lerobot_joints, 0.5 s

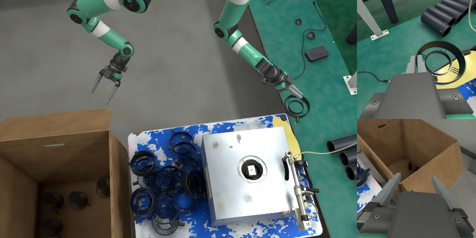R joints -61 -63 115 130 83 -48, 84 -431 930, 53 -63 -58, -76 -65 0, 80. L joints 39 -19 97 -39 -31 49, 212 470 886, 38 72 -58, 88 -47 0, 5. Torso joints 413. Base. Camera 890 -221 2257, -43 8 -90, 18 98 0
{"right_j1.pos": -60.9, "right_j2.pos": -63.0, "right_j3.pos": 114.8, "right_j4.pos": 129.5, "right_j5.pos": 82.6, "right_j6.pos": -48.0, "right_grip.pos": 100, "left_j1.pos": 38.7, "left_j2.pos": -19.4, "left_j3.pos": 96.6, "left_j4.pos": -38.8, "left_j5.pos": -31.0, "left_j6.pos": 48.8, "left_grip.pos": 6, "t1.pos": 413.1, "forward.pos": 0.0, "left.pos": 0.0, "turn_left.pos": 0.0}

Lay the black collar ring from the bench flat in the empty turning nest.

{"right_j1.pos": -60.9, "right_j2.pos": -63.0, "right_j3.pos": 114.8, "right_j4.pos": 129.6, "right_j5.pos": 82.6, "right_j6.pos": -48.0, "right_grip.pos": 100, "left_j1.pos": 25.3, "left_j2.pos": -30.1, "left_j3.pos": 120.3, "left_j4.pos": -17.3, "left_j5.pos": -36.8, "left_j6.pos": 21.3, "left_grip.pos": 0, "t1.pos": 413.1, "forward.pos": 0.0, "left.pos": 0.0, "turn_left.pos": 0.0}
